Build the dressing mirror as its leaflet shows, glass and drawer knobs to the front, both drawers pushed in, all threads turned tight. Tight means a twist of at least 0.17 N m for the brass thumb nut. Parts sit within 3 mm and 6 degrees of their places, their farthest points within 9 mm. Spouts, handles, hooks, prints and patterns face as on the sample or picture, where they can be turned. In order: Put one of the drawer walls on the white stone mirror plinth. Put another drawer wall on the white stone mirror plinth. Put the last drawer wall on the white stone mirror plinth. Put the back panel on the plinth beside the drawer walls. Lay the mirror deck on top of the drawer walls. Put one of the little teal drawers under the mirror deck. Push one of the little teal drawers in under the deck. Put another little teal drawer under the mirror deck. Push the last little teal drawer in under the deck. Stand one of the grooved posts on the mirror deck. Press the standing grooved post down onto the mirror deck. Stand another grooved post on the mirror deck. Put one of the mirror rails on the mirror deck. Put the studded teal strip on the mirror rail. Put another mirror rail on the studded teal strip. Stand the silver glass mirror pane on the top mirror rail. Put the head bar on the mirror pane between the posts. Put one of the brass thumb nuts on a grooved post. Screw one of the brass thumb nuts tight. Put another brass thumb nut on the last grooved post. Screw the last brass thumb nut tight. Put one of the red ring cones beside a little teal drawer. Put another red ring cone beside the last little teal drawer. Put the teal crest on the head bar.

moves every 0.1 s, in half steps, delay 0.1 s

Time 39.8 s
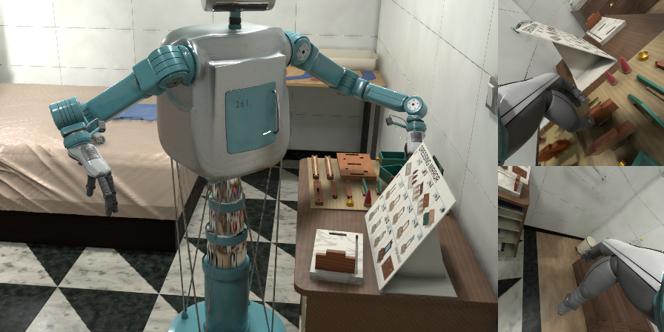C523 R414654553500600501565501424096t515488623i521606624m504606625e384630634 L639687682500600500508500600034t515478624i522429625m504429625e590627748

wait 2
L500514500t500496500i500504500m500504500
L502530500
L500534498498500500500i500504500m500504500
L500528498t500497500i500504500m500504500
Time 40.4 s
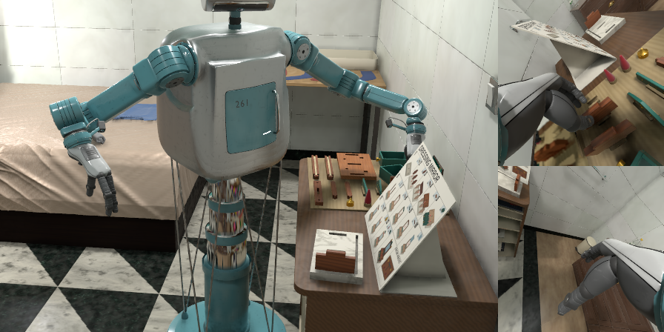C523 R414654553500600501565501424096t515488623i521606624m504606625e384630634 L639691682500600500508500600027t516474624i522433625m504432625e589630747

L500520500t500497500i500504500m500504500
L500512500i500504500m500504500
L500506500t499497500i500504500m500504500
Lt499497500i500504500m500504500
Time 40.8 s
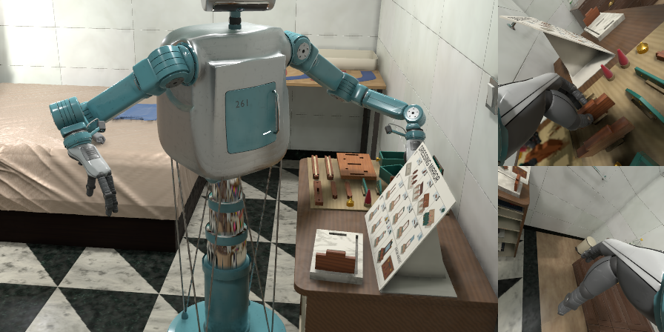C523 R414654553500600501565501424096t515488623i521606624m504606625e384630634 L639695681500600500508500600019t516471624i522437625m504437625e589631745

L500502500t500497500i500504500m500504500
L500502500t500497500i500504500m500505500
Lt500497500i500505500m500505500
Lt500496500i500505500m500505500
